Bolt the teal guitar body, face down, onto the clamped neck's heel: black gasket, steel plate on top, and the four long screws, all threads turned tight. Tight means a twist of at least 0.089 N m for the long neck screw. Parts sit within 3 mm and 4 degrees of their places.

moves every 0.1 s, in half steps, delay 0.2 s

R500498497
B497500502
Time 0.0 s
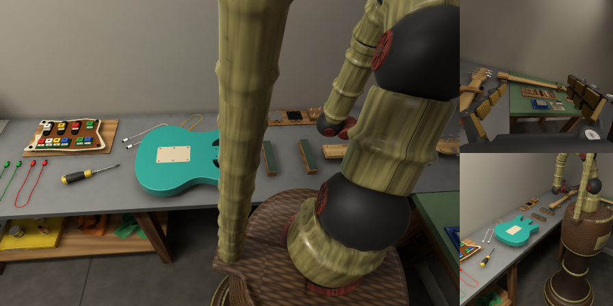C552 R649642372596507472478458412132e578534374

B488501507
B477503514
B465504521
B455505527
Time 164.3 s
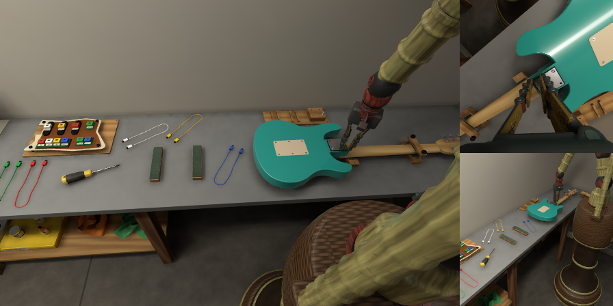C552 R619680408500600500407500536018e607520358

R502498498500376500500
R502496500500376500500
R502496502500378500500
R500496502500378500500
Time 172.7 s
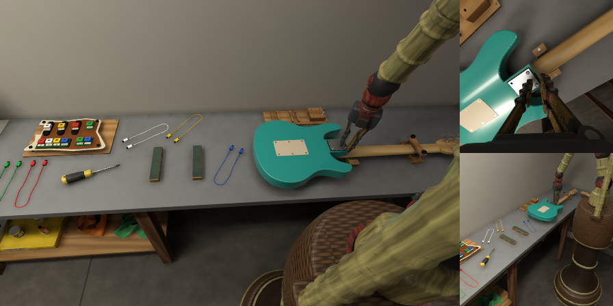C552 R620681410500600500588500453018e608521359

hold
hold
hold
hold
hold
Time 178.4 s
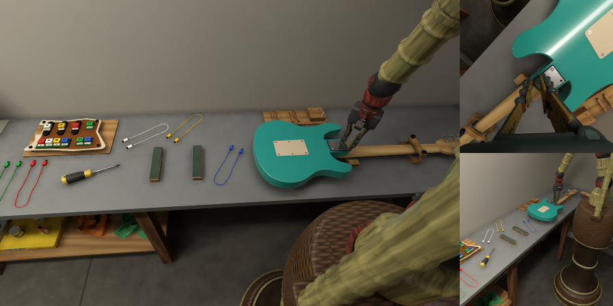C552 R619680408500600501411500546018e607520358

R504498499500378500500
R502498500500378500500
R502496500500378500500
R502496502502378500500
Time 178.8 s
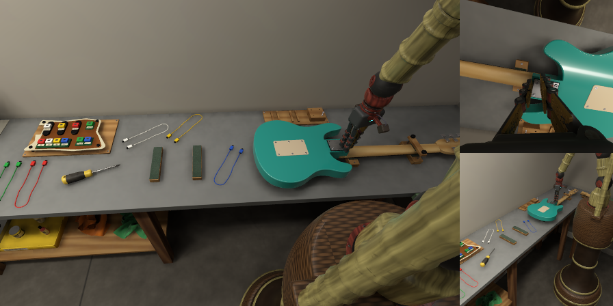C552 R619680408500600500405500469018e607520358

R500496502502378500500
R500496500500378500500
R500498502500378500500
R499500504500378500500
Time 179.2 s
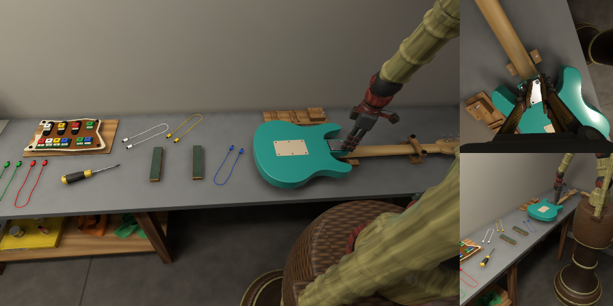C552 R620680408500600500475500403018e608520358

R499504504502378500500
R498504502502376500500
R498504502500386500483
R498502502500428500500
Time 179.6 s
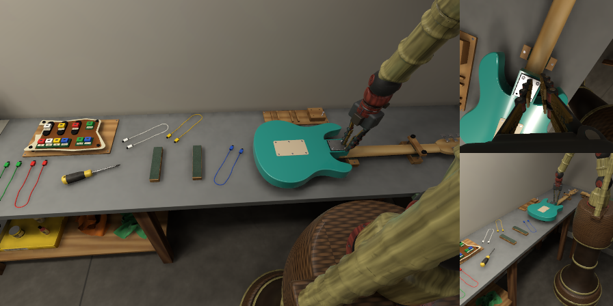C552 R620681410500600500560500420018e608521359

R498500500500472500500
hold
hold
hold
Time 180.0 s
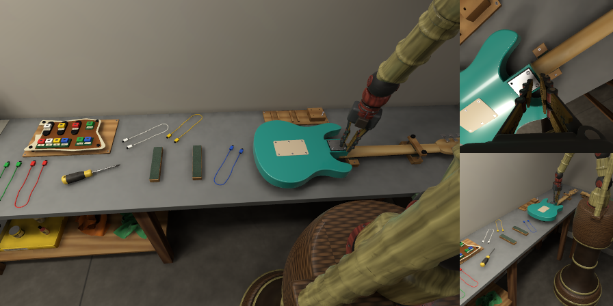C552 R619682410500600500589500454014e607522359

hold
hold
hold
hold
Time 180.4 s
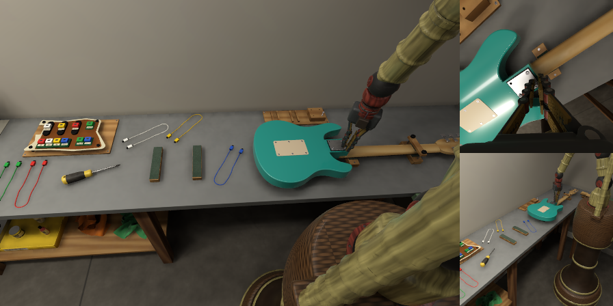C552 R620682410500600500589500454008e608522359

R500496498502548500500
R503496496502596500500
R501496494500618500500
R501496494500620500500
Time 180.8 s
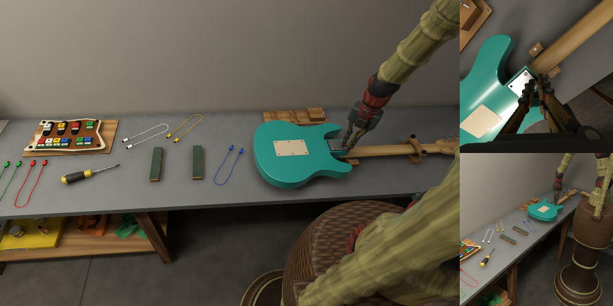C552 R620682410500600500576500435007e608522359

R499496494500620500500
R497496493500620500500
R497494495500620500500
R495494495500618500500
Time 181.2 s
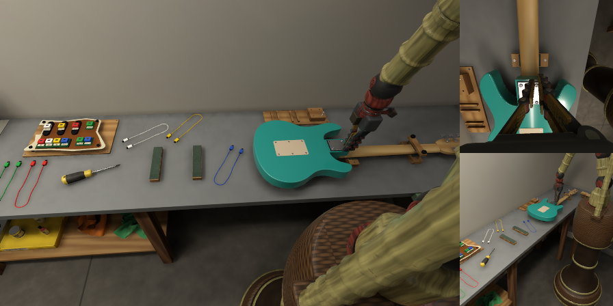C552 R621682408500600500500500400007e608522359

R494494497500618500500
R493494497500620500500
R492494498500620500500
R492494500502620500500
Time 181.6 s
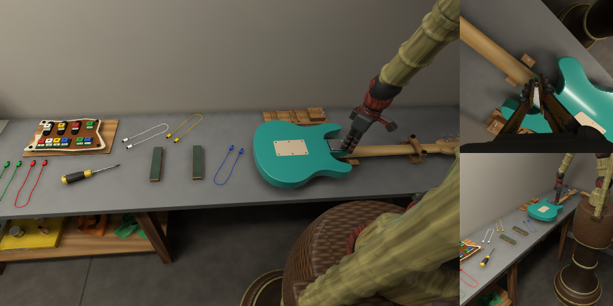C552 R620682407500600500424500435007e608521358

R494494501502618500500
R493494503502618500500
R493494505502620500500
R495494505502620500500
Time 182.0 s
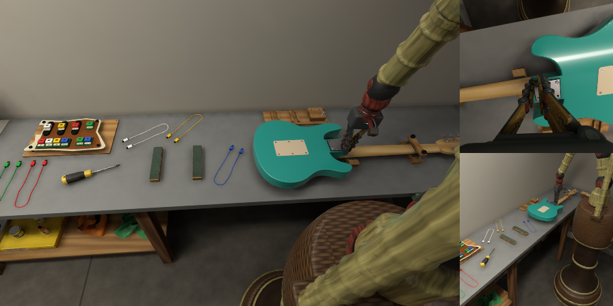C552 R619682406500600500401500515007e607521358

R497494506502620500500
R497494507502620500500
R498494508500620500500
R501494506500618500500
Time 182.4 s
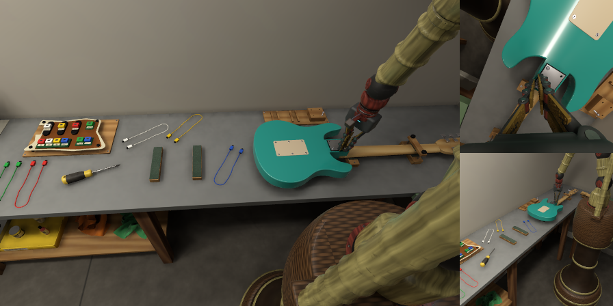C552 R617682407500600500448500585008e607521359

R501494506500618500500
R503494507500618498500
R503494505500618498500
R506494503500618498500
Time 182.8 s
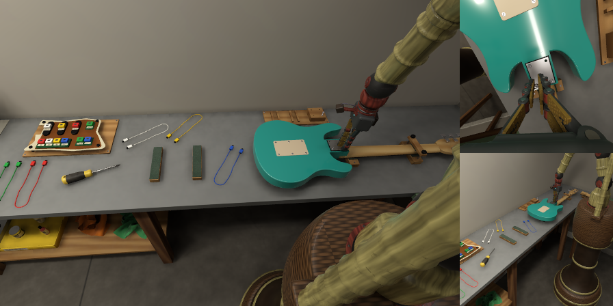C552 R617682409499600500521500598008e606521359

R506494503500618498500
R506494501500610500500
R502494500502570500500
R500494498
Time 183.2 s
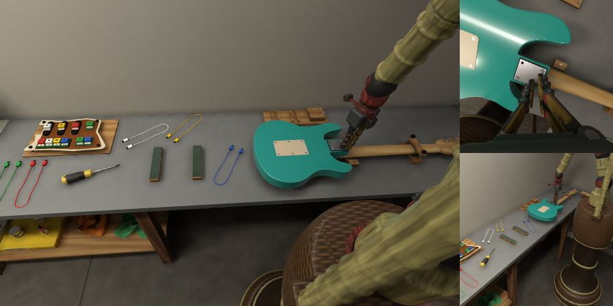C552 R618682410500600500592500539008e607522360

R498494498500504498500
hold
hold
hold
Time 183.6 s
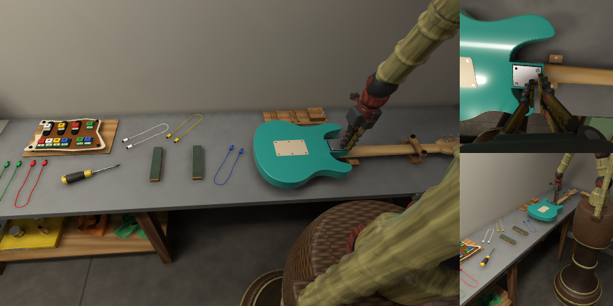C552 R618682410500600501598500519007e607522360

hold
hold
R498492498
hold
hold
R498492498500500500510
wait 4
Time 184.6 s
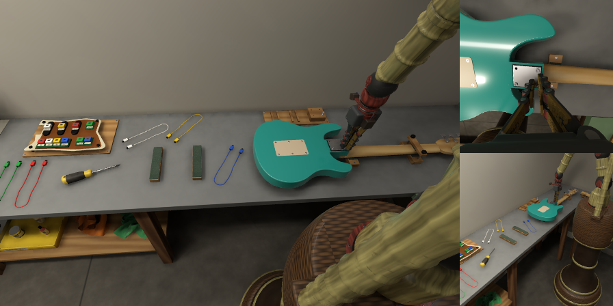C552 R618682410500600500598500519007e607522359

hold
R498490498500498500500
R499474496500492500500
R500460500500470500500
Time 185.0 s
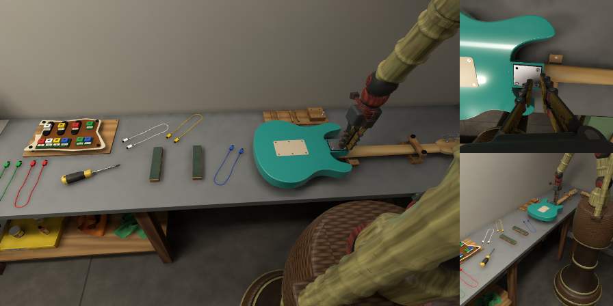C552 R618681410500600500598500519018e607521359

R499454506500438500500
R498462520500412500503
R497480538500400500500
R496496550500394502505
